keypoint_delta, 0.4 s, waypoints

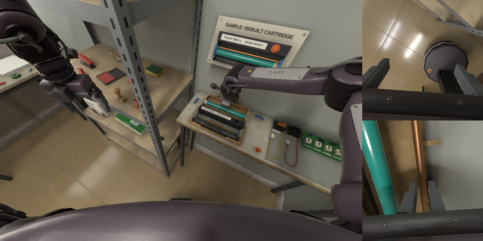R 269 541 541, 29 82 50, 42 -57 71, 18. L -311 337 299, 0 100 0, 100 0 -1, 110. Base. Camera 1450, 0 80 59, 100 0 0

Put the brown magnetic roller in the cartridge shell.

R506517510497503496501498503 L500500501500500499500500499 B500500500
